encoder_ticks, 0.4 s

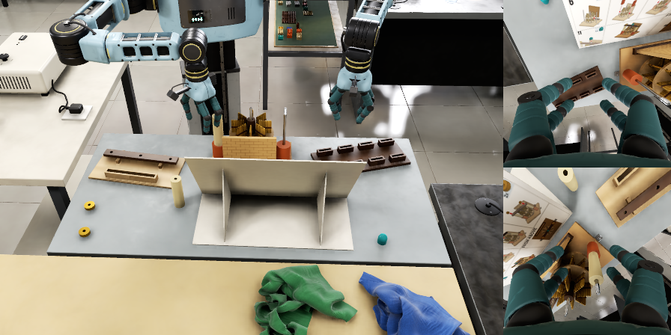R joints 84 37 -88 115 -94 89 50, 396 -78 1017, -1 3 -100, -88 -48 0, 63, tips 18 -40 131, 19 39 131, -19 38 131, -19 -38 131. L joints 104 54 -105 90 -81 86 -81, 517 296 1061, -1 -1 -100, -42 -91 1, 40, tips 19 28 131, 19 -28 131, -19 -28 131, -19 28 131. Torso joints 772. Base. Camera 1461 -152 1754, -74 15 -65, 20 98 -1
3001,2466,1051,3356,977,3065,2613,63,18,-40,131,19,39,131,-19,38,131,-19,-38,131,3233,2667,851,3069,1125,3031,1126,40,19,28,131,19,-28,131,-19,-28,131,-19,28,131,772,0,0,2048

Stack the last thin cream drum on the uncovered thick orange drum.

2908,2600,1091,3220,997,2910,2651,64,18,-40,131,19,40,131,-19,40,131,-19,-39,131,3232,2665,851,3053,1118,3030,1111,42,19,29,131,19,-29,131,-19,-29,131,-19,29,131,772,0,0,2048
